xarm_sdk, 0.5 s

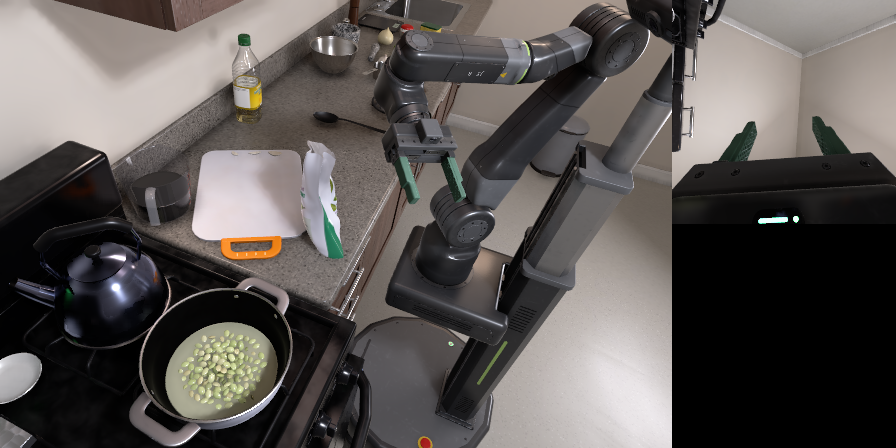R 117 270 1269, -57 74 -35, -75 -65 -15, 74. Camera 89 822 1685, 23 -69 -69, -92 -39 8
arm.set_servo_cartesian([116.6, 270.4, 1268.8, -157.7, 67.5, -28.4])
arm.set_gripper_position(575)

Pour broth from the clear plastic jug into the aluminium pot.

arm.set_servo_cartesian([108.5, 272.2, 1268.3, -157.5, 66.9, -26.1])
arm.set_gripper_position(433)
